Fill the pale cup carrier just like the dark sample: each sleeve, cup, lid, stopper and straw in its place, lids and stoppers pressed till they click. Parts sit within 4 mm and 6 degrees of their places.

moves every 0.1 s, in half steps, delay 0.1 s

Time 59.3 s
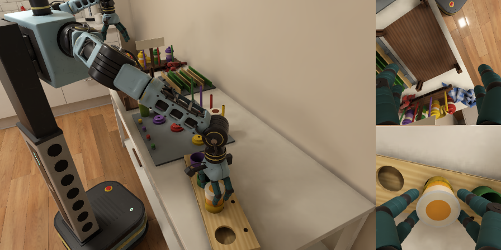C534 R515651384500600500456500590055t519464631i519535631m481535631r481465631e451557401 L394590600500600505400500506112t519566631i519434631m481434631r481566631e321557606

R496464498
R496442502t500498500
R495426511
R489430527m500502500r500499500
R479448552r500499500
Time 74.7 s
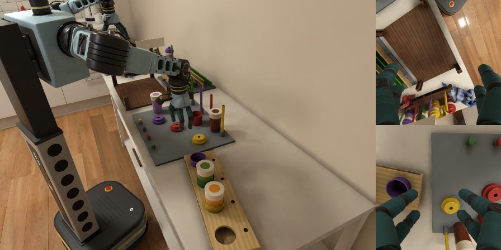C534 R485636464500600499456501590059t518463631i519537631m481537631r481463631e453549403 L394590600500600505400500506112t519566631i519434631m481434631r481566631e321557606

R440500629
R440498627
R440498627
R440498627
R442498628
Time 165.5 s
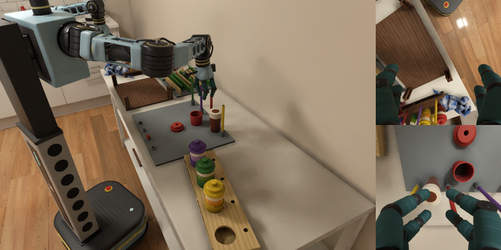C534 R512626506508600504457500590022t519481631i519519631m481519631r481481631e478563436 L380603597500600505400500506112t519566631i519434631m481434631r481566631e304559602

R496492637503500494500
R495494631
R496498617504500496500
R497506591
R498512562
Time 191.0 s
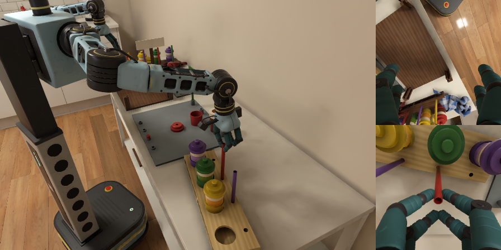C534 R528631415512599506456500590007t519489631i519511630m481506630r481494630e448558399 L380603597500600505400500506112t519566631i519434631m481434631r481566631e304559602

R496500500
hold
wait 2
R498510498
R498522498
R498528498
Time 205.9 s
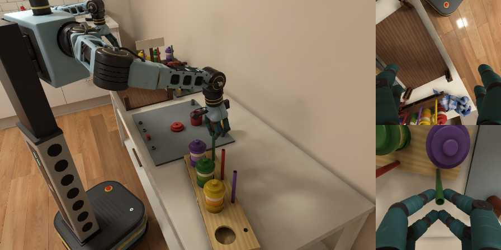C534 R522637440512599508456498590009t518489631i519514631m481506631r481493630e451558401 L380603597500600505400500506112t519566631i519434631m481434631r481566631e304559602

Rt500495500i500505500m500505500r500495500
Rt500493500i500506500m500508500r500492500
Rt500495500i500503500m500508501
Rt500498500i500499500r500494501
R498496500t500497500i500501500m500507501r500493501
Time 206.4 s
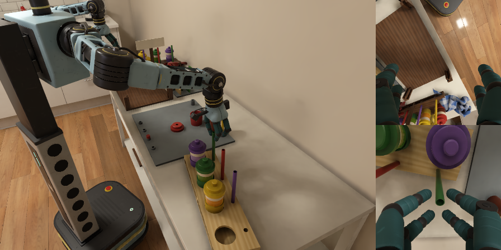C534 R522637440512599508456498590021t518482631i519519631m481515631r481485631e451558401 L380603597500600505400500506112t519566631i519434631m481434631r481566631e304559602

R498484500t500497500e496508498
R498468500m500504500r500496500
R498452498
R496446500
R496450500
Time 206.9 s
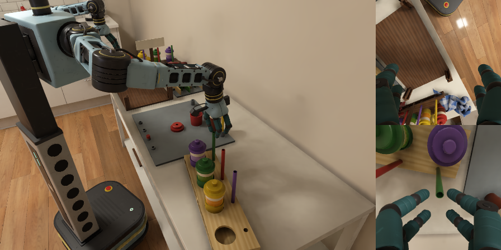C534 R522631440512599508456498590025t518480631i519520631m481520631r481480631e449558400 L380603597500600505400500506112t519566631i519434631m481434631r481566631e304559602

R496460500
R498476500
R498488500
hold
hold
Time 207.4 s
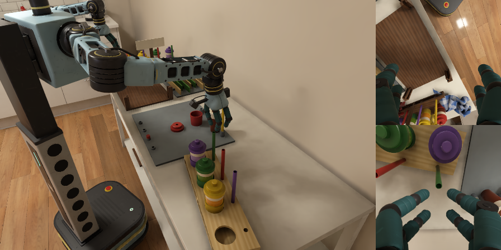C534 R521626440512599508456498590025t518480631i519520631m481520631r481480631e449558400 L380603597500600505400500506112t519566631i519434631m481434631r481566631e304560602

hold
B498496500
B494485501
B489471501
B485460501
B483457501
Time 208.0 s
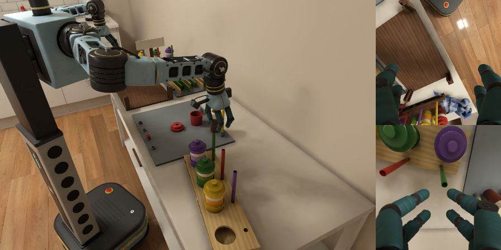C534 R525625434512599507456499590025t518480631i519520631m481520631r481480631e454558389 L383603591501600504400501505112t519566631i519434631m481434631r481566631e309559592

B485461501
B490473501
hold
hold
hold
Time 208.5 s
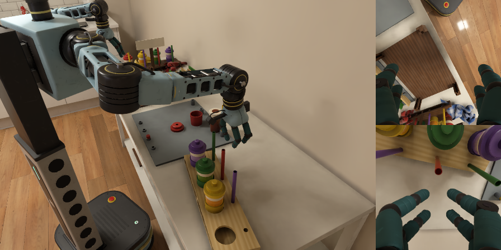C534 R533626419511599508455498590025t518480631i519520631m481520631r481480631e460558378 L391602575500600505400500505112t519566631i519434631m481434631r481566631e314560581

hold
hold
hold
hold
hold
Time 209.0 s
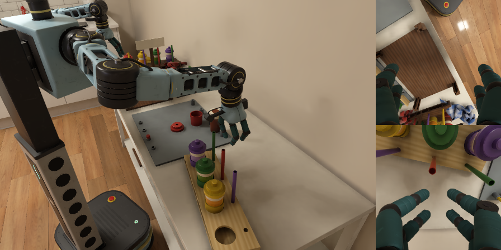C534 R533626419511599508456498590025t518480631i519520631m481520631r481480631e460558379 L391602576500600505400500505112t519566631i519434631m481434631r481566631e315559581

hold
hold
hold
R498500500t500499500i500501500m500501500r500499500
R492500519t500487500i500513500m500513500r500487500
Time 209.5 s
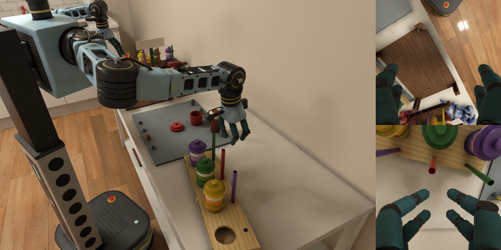C534 R533625420512599508456498590025t518480631i519520631m481520631r481480631e460558379 L390603576500600505400500505112t519566631i519434631m481434631r481566631e315560581

R482500544498502502500t500482500i500518500m500518500r500482500
R471500575498504502500
R464502598498506504500
R459504615498506504500
R458506623498508504500
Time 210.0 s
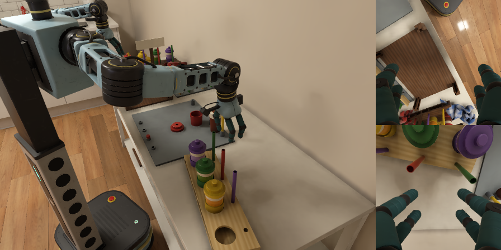C534 R528626433510599506458499591059t518462631i519537631m481537631r481463631e465557382 L390603576500600505400500505112t519566631i519434631m481434631r481566631e315560581

R456508625498506504500
R456514625498506504500
R454522625498506504500
R456526623498506504500
R456530623499506506500
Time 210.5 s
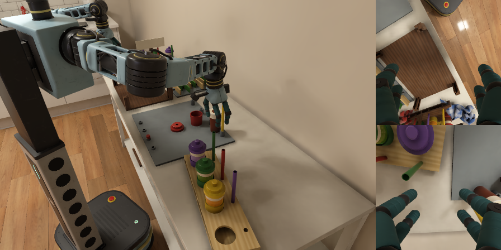C534 R520629459508600504462499593061t518462631i519538631m481538631r481462631e478558395 L390603576500600505400500505112t519566631i519434631m481434631r481566631e315559581

R456532623499506506500
R456532623498506504500e556510601
R456532621498508504500e549510608
R458530621e541510612
R458532621500506504500
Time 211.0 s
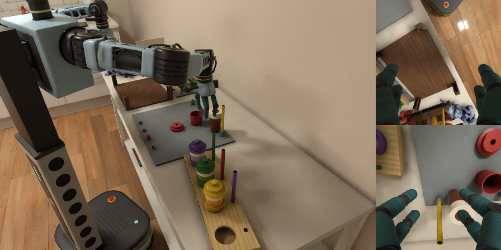C534 R511637485504600501467500594061t518462631i519538631m481538631r481462631e490561416 L390603576500600505400500505112t519566631i519434631m481434631r481566631e315559581

R458536619500506504500
R459542615500506504500
R464554598500506504500
R472562577
R481560552500502502500
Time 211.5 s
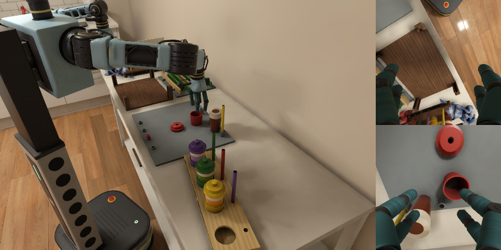C534 R503646509501600500471500596061t518462631i519538631m481538631r481462631e493566439 L390603576500600505400500505112t519566631i519434631m481434631r481566631e315559581

R489548529
R493530513
hold
hold
R500500498
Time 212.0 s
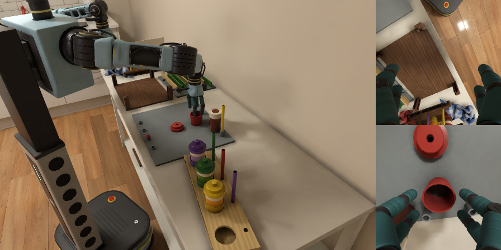C534 R501654515500600500472500596061t518462631i519538631m481538631r481462631e492570445 L390603576500600505400500505112t519566631i519434631m481434631r481566631e314559581

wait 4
R500500496
hold
hold
R500498498
hold
hold
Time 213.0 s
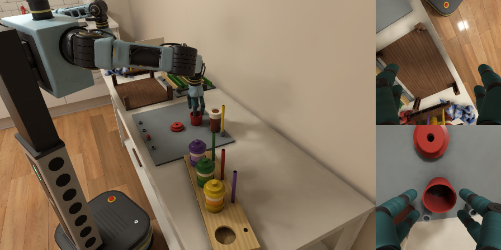C534 R501654514500600500472500596061t518462631i519538631m481538631r481462631e492570444 L390603576500600505400500505112t519566631i519434631m481434631r481566631e314559581

R500516500500502500500
R498534502t500505500i500495500m500495500r500505500e496510517
R498544502
R498540500t500505500r500505500
R498526498t500505500i500495500m500495500r500505500
Rt500505500i500495500m500495500r500505500
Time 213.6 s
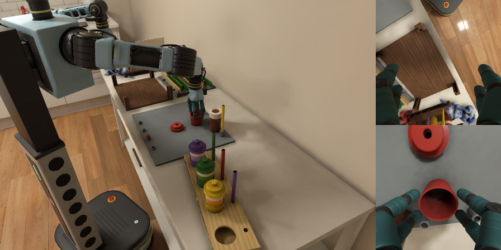C534 R501661515500600499473500596051t518467631i519534631m481534631r481466631e491572447 L390603576500600505400500505112t519566631i519434631m481434631r481566631e315560581

Rt500505500i500495500m500495500r500505500
Rt500501500i500498500m500498500r500501500
Rt500506499i500490498m500490498r500510498
R500498498t500512497i500481495m500480495r500519495
R500486498t500516496i500475493m500475493r500524493
R500470498m500476493
R498458498
